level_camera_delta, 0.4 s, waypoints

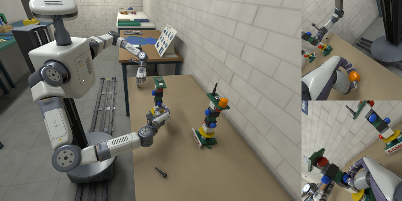R 67 536 682, -15 1 99, 99 0 15, 5, tips 15 37 124, 24 56 125, 6 56 124, -10 40 66, -21 39 59. L -75 640 1103, 0 100 0, 12 0 99, 24, tips 15 -26 124, 24 -66 125, 6 -65 125, -9 -40 61, -21 -39 56. Base. Camera 669, 1 59 81, 100 -3 0

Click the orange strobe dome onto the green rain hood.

R491499524500497500501t500500500i500500500m500502503r500500500l500500500 L500500501500500500485t502480495i498511497m501509496r500499496l500499497 B500500500
